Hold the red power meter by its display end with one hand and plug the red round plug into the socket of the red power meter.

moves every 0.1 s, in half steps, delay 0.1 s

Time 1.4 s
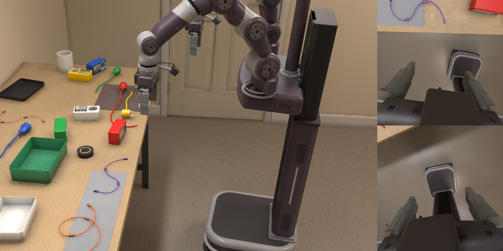C531 R514668683501600500520500598094e574576703 L472683579501600500519500598094e531590601

B544558506
B544558506
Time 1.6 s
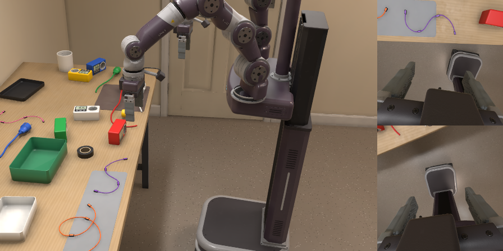C531 R503668672501600500519500598094e562576692 L461683567501600500519499598094e520590590

B543557506
B542556506
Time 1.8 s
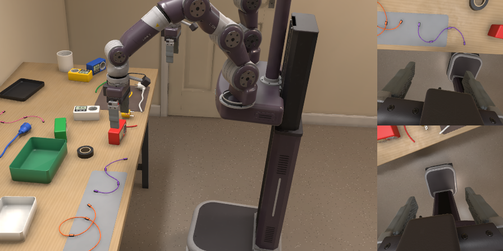C531 R491668660501600500519500598094e550576682 L450683556501600500518499598094e508590579

B541554506
B539551505
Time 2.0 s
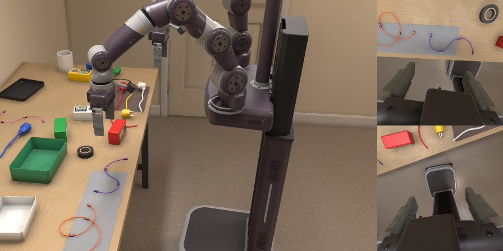C531 R479668649501600500518500598094e539576671 L440683544501600501517499599094e498590568

B537548505
B534545505
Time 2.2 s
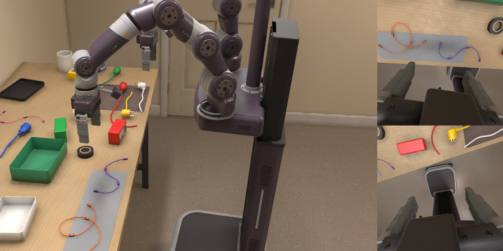C531 R472668642501600500517500599094e528576661 L432683536501600501516499599094e488590558

B530541504
B527535503
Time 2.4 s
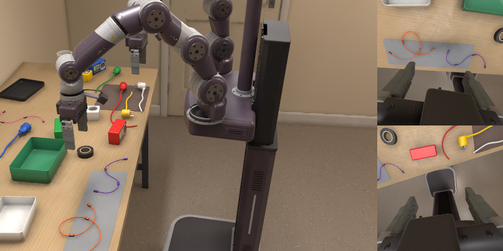C531 R460668631501600500516500599094e519576653 L422683525501600501515499599094e480590549

B523530503
B519525503
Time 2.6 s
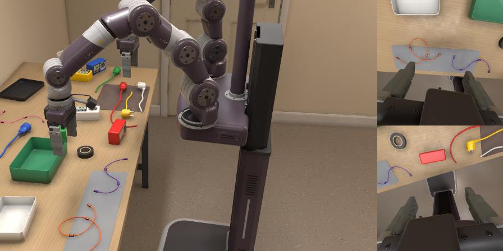C531 R454668624501600500516500599094e511576646 L416683518501600501515499599094e473590542

B514519502
B510513501
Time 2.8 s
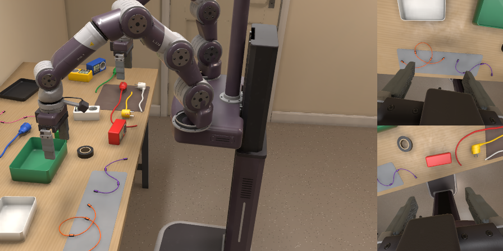C531 R450668620501600500515500599094e506576641 L413683514501600501515499599094e468590537

B505507501
hold
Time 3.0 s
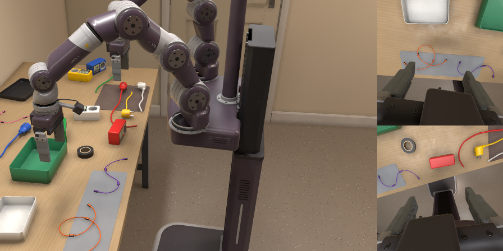C531 R447668617501600500515500599094e503576638 L410683511501600501514499599094e466590534

hold
hold
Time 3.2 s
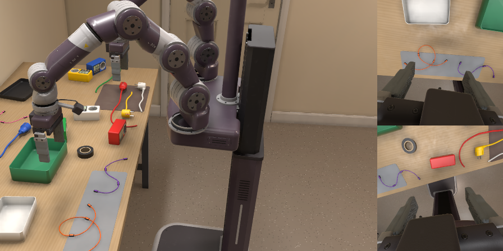C531 R447668617501600500515500599094e503576638 L410683511501600501514499599094e465590533

hold
hold
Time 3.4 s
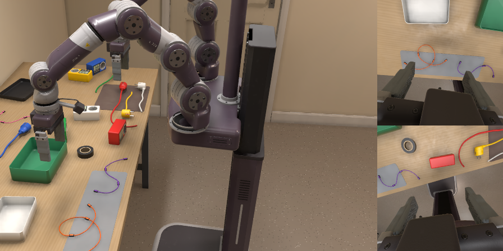C531 R447668617501600500515500599094e503576638 L410683511501600500514500599094e465590533

R500504516502506501500 L504502514503506503500
R500510534502512501495 L511506530506514505500
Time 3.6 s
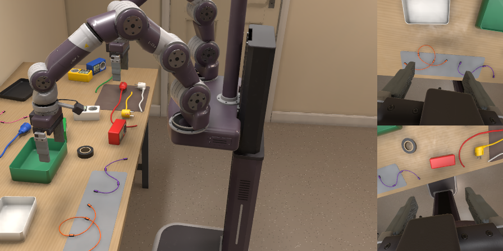C531 R447668617501600500515500599094e502576637 L410683511501600501514499599094e465590533

R496516554503520503500 L517510548509524508500
R493522570505526504491 L519516561511530509496
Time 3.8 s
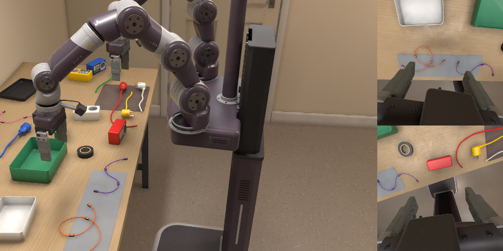C531 R446669621500600501521499598094e502576638 L411685515499600504521497598094e466589534

R492528577506530505500 L518520565513532509500
R491530582506532505487 L518520568515534510500
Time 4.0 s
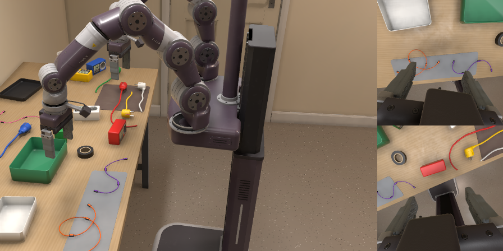C531 R445672629499600502532498595094e502576640 L413687522496600508533494594090e468588536

R491528582506534505500 L520518569515534510500
R492528583506534505495 L521520571515534510497
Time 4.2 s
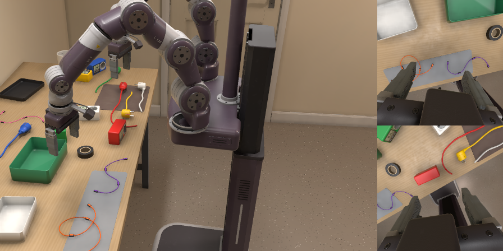C531 R444676638498600504543497590081e500577642 L415689529493599514545490589090e469587537

R491528584506532505500 L521520568515534510500
R490528583508532506496 L521518568515534510500
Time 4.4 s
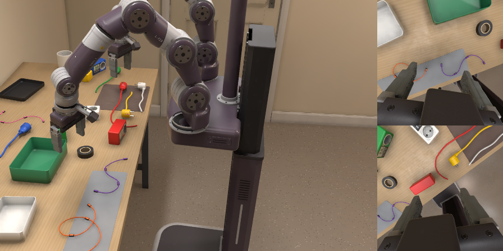C531 R443679647497600506554496584076e498578644 L417691536492598520556488582087e470587539

R490528583508532506500 L521518571517534511500
R491528582508534506496 L521518571517534511497
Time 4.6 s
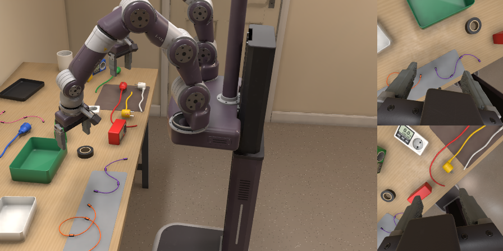C531 R441682655496600509564496577072e496579646 L419694543491596526566486574087e470587540

R492530583506534505500 L521518568515534510500
R491530582506532505496 L523520569515534510500
